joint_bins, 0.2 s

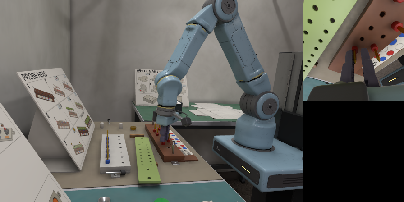R joints -1 29 6 125 -15 31 49, 468 37 48, 0 0 -100, -71 -71 0, 13. Torso joints 448. Base. Camera 680 713 306, -22 -96 -17, -97 22 7

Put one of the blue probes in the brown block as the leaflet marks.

129 119 130 122 126 145 121 46 128 128 128 128
